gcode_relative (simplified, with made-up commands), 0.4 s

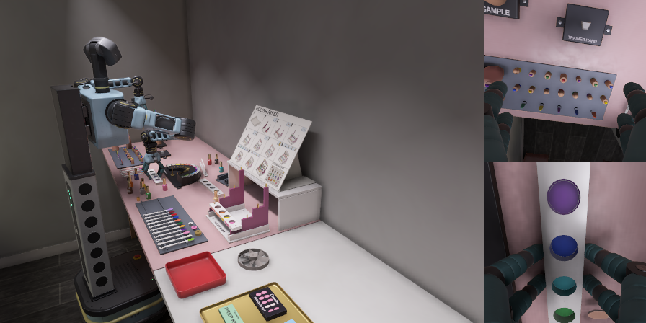R 259 27 775, 0 0 -100, -99 12 0, 35, tips 18 -27 131, 19 24 131, -19 25 130, -19 -27 131. L 355 422 1016, 0 0 -100, 0 -100 0, 112, tips 19 66 131, 19 -66 131, -19 -66 131, -19 66 131. Base. Camera -332 -1659 1458, 54 77 -33, 82 -58 -1

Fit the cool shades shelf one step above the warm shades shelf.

T1 G91 G1 X2.2 Y-1.9 Z12.2 A0.0 B0.0 C0.0 S17.5
T1 M100 (thumb) 0.0 31.5 -15.2
T1 M100 (index) 0.0 -33.7 -24.0
T1 M100 (middle) 0.0 -40.1 -24.5
T1 M100 (ring) 0.0 40.1 -26.0
